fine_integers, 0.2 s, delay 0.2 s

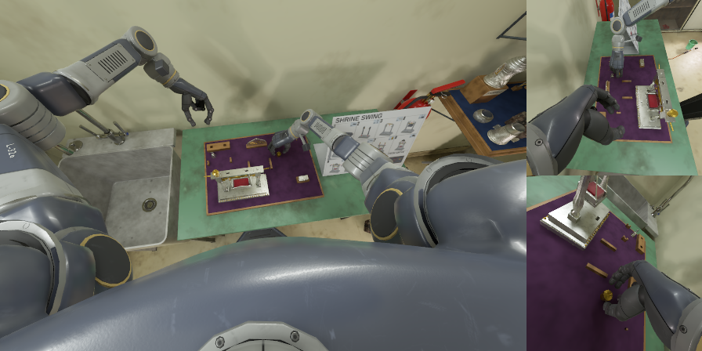R 523 -157 56, 0 0 -100, 8 100 0, 36, tips 15 21 124, 24 72 126, 6 72 125, -10 40 66, -21 39 60. L 530 145 332, -51 10 -86, -34 89 30, 32, tips 15 -23 124, 23 -70 126, 7 -70 125, -10 -40 66, -22 -39 60. Base. Head -9 67. Camera 93 -9 825, 38 -6 -92, -15 -99 0
52283,-15669,5616,1248,31387,-58,3598,1520,2136,12437,2370,7247,12553,623,7220,12543,-972,4031,6596,-2142,3899,5958,53036,14513,33221,5723,-25648,-2922,3206,1488,-2299,12432,2347,-7011,12577,661,-6999,12539,-978,-4049,6571,-2171,-3896,5952,0,0,0,-1545,11745

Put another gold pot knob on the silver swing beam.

52328,-15741,4051,1225,31312,-89,3594,1537,2117,12489,2364,7238,12580,619,7200,12573,-978,4042,6519,-2124,3898,5983,53001,14534,33225,5723,-25646,-2919,3214,1467,-2238,12439,2341,-6992,12574,664,-6990,12541,-980,-4056,6555,-2153,-3897,5955,16,0,-1,-1542,11734
